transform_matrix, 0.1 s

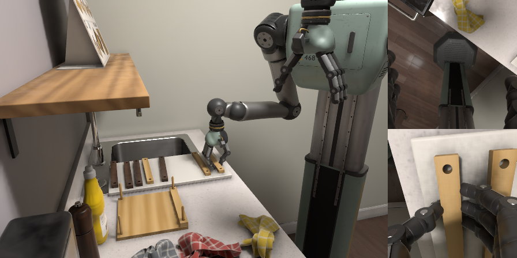R 261 -339 947, 0 0 -100, 87 -49 -1, 18, tips 0 -19 144, 23 16 146, 0 16 146, -23 16 146. L 406 63 1327, 0 0 -100, 0 -100 0, 126, tips 0 76 145, 23 -74 147, 0 -74 147, -23 -74 147. Base. Camera 1057 343 1465, -66 -67 -33, -71 70 -1
right matrix: 0.490 0.872 -0.005 0.261 0.872 -0.490 0.004 -0.339 0.001 -0.006 -1.000 0.947; gripper: 0.018; thumb: 0.000 -0.019 0.144; index: 0.023 0.016 0.146; middle: 0.000 0.016 0.146; ring: -0.023 0.016 0.146
left matrix: 1.000 0.001 -0.002 0.406 0.001 -1.000 0.001 0.063 -0.002 -0.001 -1.000 1.327; gripper: 0.126; thumb: 0.000 0.076 0.145; index: 0.023 -0.074 0.147; middle: 0.000 -0.074 0.147; ring: -0.023 -0.074 0.147
base: 0.000 0.000 0.000

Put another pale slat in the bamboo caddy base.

right matrix: 0.490 0.872 -0.005 0.261 0.872 -0.490 0.003 -0.338 0.001 -0.006 -1.000 0.955; gripper: 0.004; thumb: 0.000 0.007 0.131; index: 0.023 0.002 0.141; middle: 0.000 0.002 0.141; ring: -0.023 0.002 0.141
left matrix: 1.000 0.001 -0.001 0.406 0.001 -1.000 0.001 0.063 -0.001 -0.001 -1.000 1.327
